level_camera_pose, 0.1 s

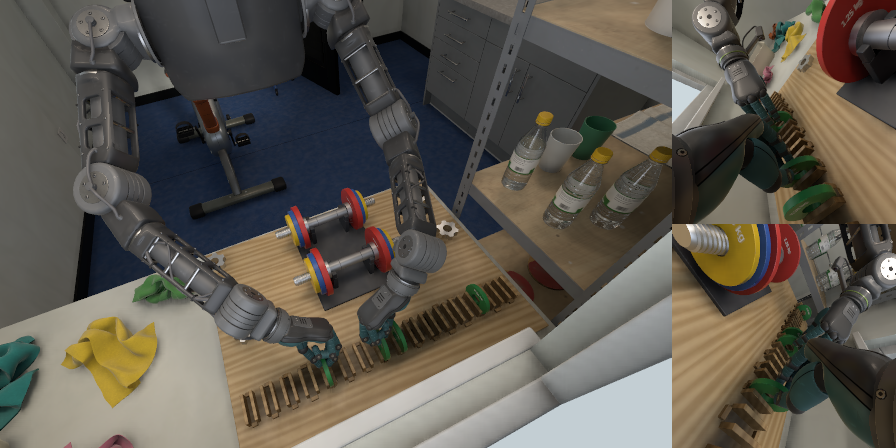R -75 708 212, 20 87 -45, 92 0 39, 4, tips 15 38 124, 23 57 126, 6 57 126, -10 41 61. L 49 704 260, 13 94 -31, 92 1 39, 4, tips 15 -37 124, 24 -56 125, 6 -56 125, -10 -40 62. Base. Camera 788, -5 77 64, 100 7 0
R481677303520587455592500539004t500500500i500500500m500500500r500500500 L512676315513594469592501539004t500500500i500500500m500500500r500500500 B500500500

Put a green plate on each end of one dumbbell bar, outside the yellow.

R482672303520587455592500539000t502518493i498491497m499491495r500500498 L513671315513594469592501539000t501484494i498509496m500507496r500500497
